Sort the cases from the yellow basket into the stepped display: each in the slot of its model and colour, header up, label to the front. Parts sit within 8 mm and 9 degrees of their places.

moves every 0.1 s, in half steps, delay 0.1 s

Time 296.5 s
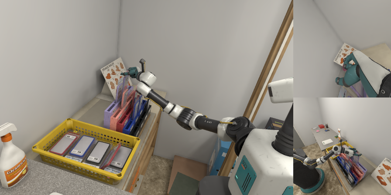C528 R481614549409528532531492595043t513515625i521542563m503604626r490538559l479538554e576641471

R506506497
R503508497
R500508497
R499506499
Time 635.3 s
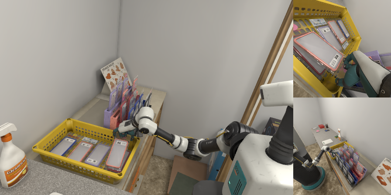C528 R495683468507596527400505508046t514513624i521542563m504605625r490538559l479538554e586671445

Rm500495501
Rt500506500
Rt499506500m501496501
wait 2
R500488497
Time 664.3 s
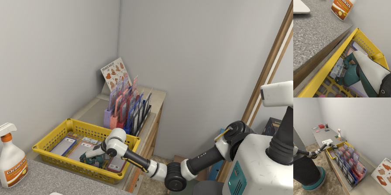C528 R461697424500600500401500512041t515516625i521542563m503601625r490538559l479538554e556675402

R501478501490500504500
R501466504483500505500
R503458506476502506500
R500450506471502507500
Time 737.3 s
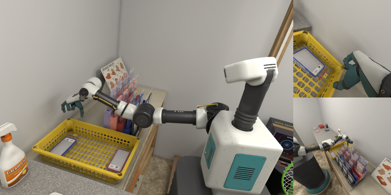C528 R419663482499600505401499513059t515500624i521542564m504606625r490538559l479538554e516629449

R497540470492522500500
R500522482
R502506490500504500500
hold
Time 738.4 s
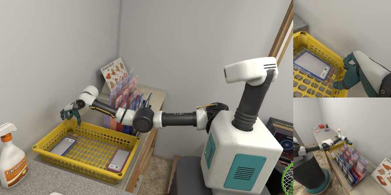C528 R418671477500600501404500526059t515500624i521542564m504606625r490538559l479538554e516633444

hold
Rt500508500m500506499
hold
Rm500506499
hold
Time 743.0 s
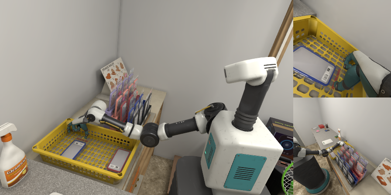C528 R428690474498600495403499524060t514502623i521542564m504613624r490538559l479538554e527654445

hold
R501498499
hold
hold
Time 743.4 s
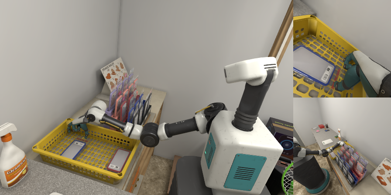C528 R428691475498600495403499524060t514502623i521542564m504613624r490538559l479538554e527654446

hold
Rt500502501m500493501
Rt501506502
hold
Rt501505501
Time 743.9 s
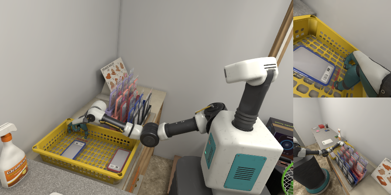C528 R428691475498600495403499524056t514504624i521542564m504608625r490538559l479538554e527654445

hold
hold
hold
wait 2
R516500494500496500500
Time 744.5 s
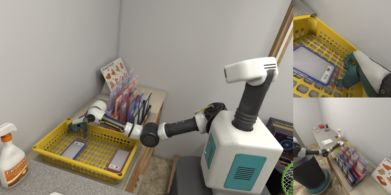C528 R428691475498600495403499524050t515509625i521542564m504606625r490538559l479538554e527654445

R528504489500492500500
R539510484500490500500
R539512484500490503500
R530518489500492500500
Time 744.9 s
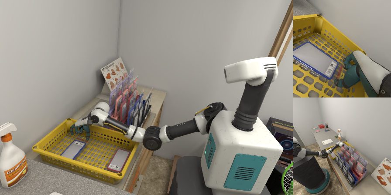C528 R433693472498600495402499519050t515509625i521542564m504606625r490538559l479538554e531659446

R513518494500496500500
R501512499
R499508499
hold
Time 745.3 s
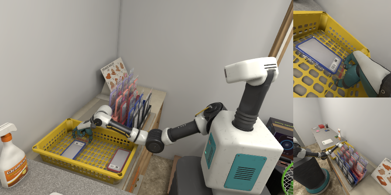C528 R436696472498600495401498516050t515509625i521542564m504606625r490538559l479538554e535664446

hold
R503496497t500501500
Rt500502500
hold
Rt499504500m500488501
Rt499510499m500487501
Rt499514499m500487501
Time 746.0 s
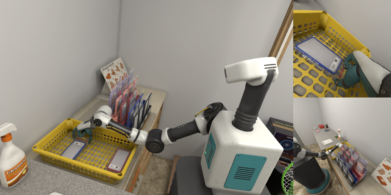C528 R436697472498600495401498516049t515510624i521542564m504605625r490538559l479538554e535664446

Rt500516498m500487500
Rt501516498m501487500
Rt502516498
Rt503516498
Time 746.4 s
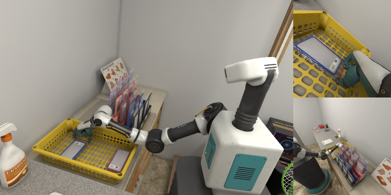C528 R436696472498600495401498516042t514514624i521542564m503600626r490538559l479538554e535663446

Rt503517498
hold
hold
R502490496504500499500
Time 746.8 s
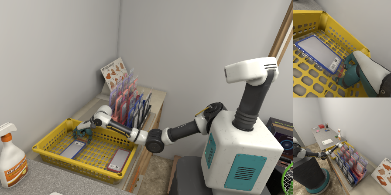C528 R436696472498600495401498516041t516515625i521542564m504600626r490538559l479538554e535663446

R500480494511500498500
R500466492520500495500t498499500
R499456490524500494500t496499500
R502452490529502493500t495499499
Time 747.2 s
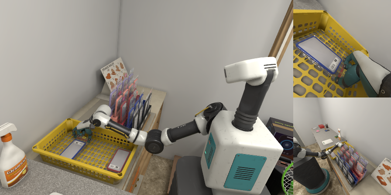C528 R436694471500600502401499516041t517515625i521542564m504600626r490538559l479538554e534663443

R503454495530502492500t495505499
R504454496530502492500t497510499
R504456502529502493500t500516499
R508462512526502493500
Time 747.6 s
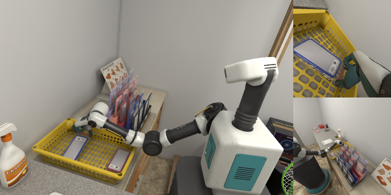C528 R436685471505597522402501517045t511508624i521542564m504594626r490538559l479538554e530660437

R510468523522500494500
R514484533
R515498538500500500500
R511504528496502501500
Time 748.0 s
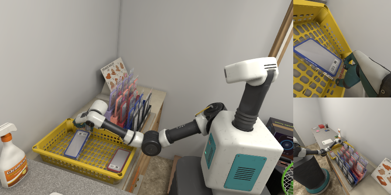C528 R437679476509593536402502518043t512511624i521542564m504597626r490538559l479538554e529659436

hold
hold
hold
hold
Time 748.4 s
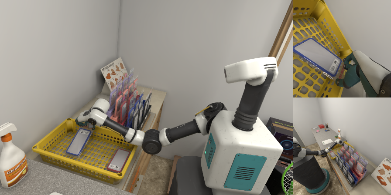C528 R439680480509594534402502519043t512511624i521542564m504597626r490538559l479538554e530660439

Rt504490500m500508500
Rt507485499m500513498
Rt509483499m500513498
Rt502493499m500513497
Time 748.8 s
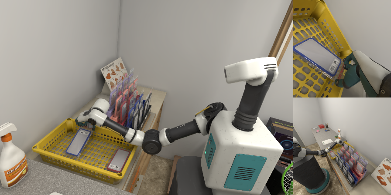C528 R439680480509594534402502519052t515505624i521542564m504602626r490538559l479538554e530660439

Rt498503500m500508499
Rt496508501
Rt497507501
hold
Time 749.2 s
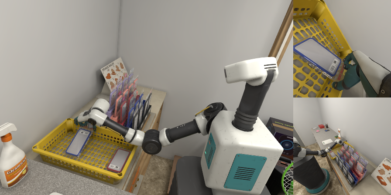C528 R439680480509594534402502519063t517501624i521542564m504615624r490538559l479538554e530660439

Rm500499500
hold
Rt500501500
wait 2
R507498507494498500500
R510502518489498499500
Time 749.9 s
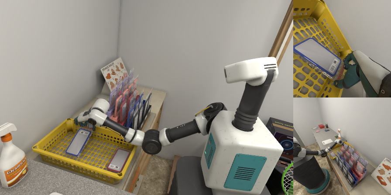C528 R439680480509594534402502519058t515505625i521542564m504615624r490538559l479538554e530660439

R512508522489498499500
R511514515492500500500
R507508505496500498500
hold
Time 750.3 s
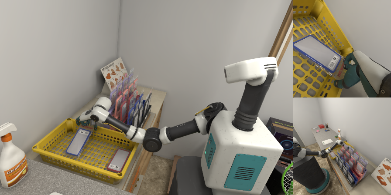C528 R440683483509596527402504518058t515505625i521542564m504615624r490538559l479538554e531660443

hold
hold
hold
Rt500510500m500491502
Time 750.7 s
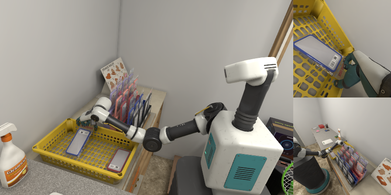C528 R440683483509596527402505518058t515505625i521542564m504615624r490538559l479538554e531660444

hold
Rm500491502
Rt500507499m499491501
R501496499t500510499
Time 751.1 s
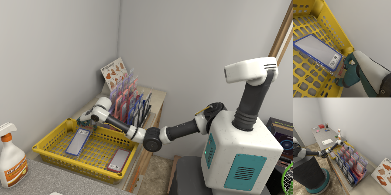C528 R441683483509596527402505518048t515512625i521542564m504608625r490538559l479538554e531660444

Rt499512498
Rt499514498
Rt499515498
Rt499511499
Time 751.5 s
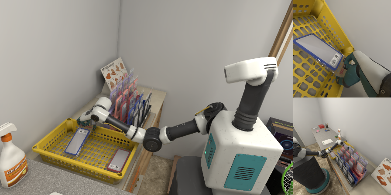C528 R440683483509596527402505518039t515519623i521542564m503605625r490538559l479538554e531660444

hold
hold
hold
R502492496501500501500
R500486492504498502500
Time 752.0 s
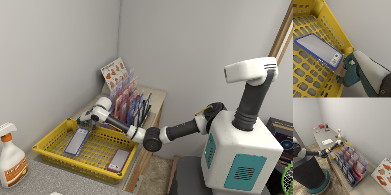C528 R440683483509596527402505518038t514521624i521542564m503608625r490538559l479538554e531660444

R498474483511498501500
R497464473517496501500
R495450461524494500500
R494442454528494499500
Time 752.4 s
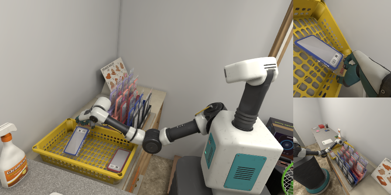C528 R440678480508593535401502516038t514522624i521542564m503608625r490538559l479538554e530660440

R492436449529496496500
R492438449529496496500
R491442454524498494500
R492444458520498495500
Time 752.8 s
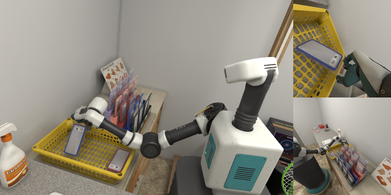C528 R438666471509584553401502513038t514522624i521542564m503608625r490538559l479538554e527657429

R493446466516500497500
R494444473513500496500
R497434484511498498500
R502424496511494501500
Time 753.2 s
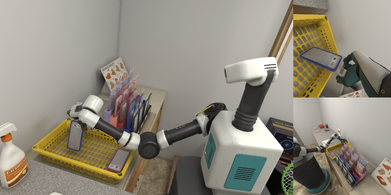C528 R436655465511578562401504513038t514522624i521542564m503608625r490538559l479538554e524651422

R506414513511490501500
R508408530513488502500
R513404550514486504500
R516412560514482504500
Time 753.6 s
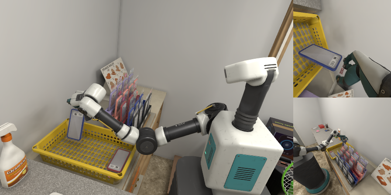C528 R436638470505572569400502506038t514522624i521542564m503608625r490538559l479538554e520646423

R520414573514480504500
R520418576512480505500
R522420579512478505500
R525422579515478505500
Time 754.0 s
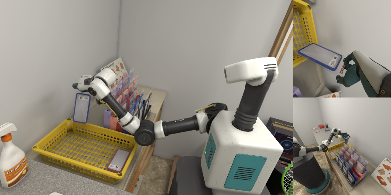C528 R439621485494566575400499492038t514522624i521542564m503608625r490538559l479538554e519643433

R527422581517478507500
R527424581517478507500
R528424579517478507500
R530422578517478507500
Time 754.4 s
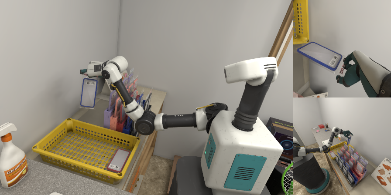C528 R444606502479556580403497476038t514522624i521542564m503608625r490538559l479538554e519639448

R531424580517478507500
R531424580517476507500
R534424580518476508500
R537424577518476508500
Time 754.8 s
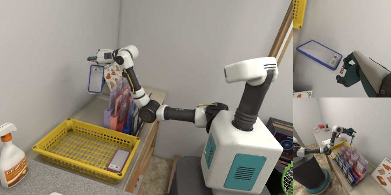C528 R449591519464546581408497461038t514522624i521542564m503608625r490538559l479538554e524633466

R541426579518478508500
R544428579518478508500
R548432578518476508500
R554436575518476505500
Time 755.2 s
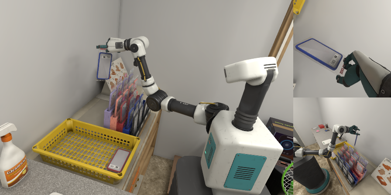C528 R456576536449533579416498446038t514522624i521542564m503608625r490538559l479538554e533624483

R564444574520478504500
R571452571518478502500
R572466559515480502500
R567472548514482501500
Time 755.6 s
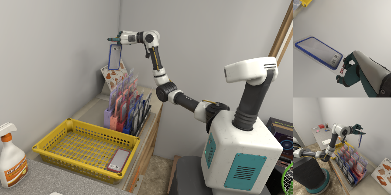C528 R469566551436522574425504434038t514522624i521542564m503608625r490538559l479538554e545616496

R549484531510488499500
R532490517506492497500
R515494505
hold
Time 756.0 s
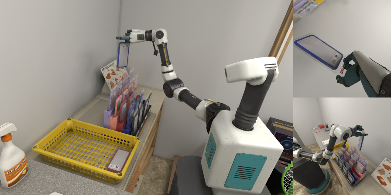C528 R477563557430518570431509428038t514522624i521542564m503608625r490538559l479538554e555612502

hold
B500499499
R503496497 B496495493
B491488484
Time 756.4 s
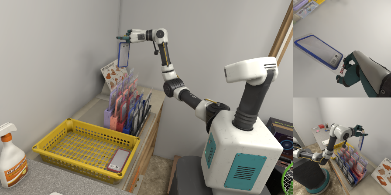C528 R478563558431518570431509429038t514522624i521542564m503608625r490538559l479538554e555611503

B485481475
B483478470
B485481473
B490488483
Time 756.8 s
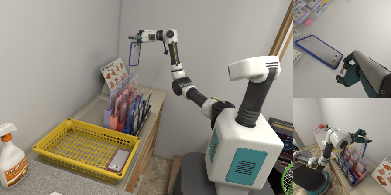C528 R499563574436518575425509434038t514522624i521542564m503608625r490538559l479538554e569611511

hold
hold
hold
hold
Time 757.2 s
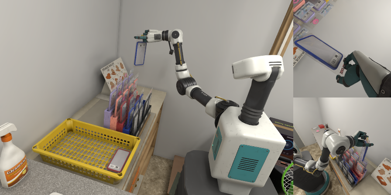C528 R503563575437518576424509435038t514522624i521542564m503608625r490538559l479538554e575611514

hold
hold
hold
hold
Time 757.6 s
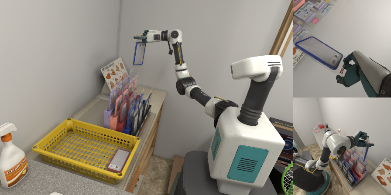C528 R503563577437518576424509435038t514522624i521542564m503608625r490538559l479538554e575611514

hold
hold
R506498497500496500500
R513502499500490500500
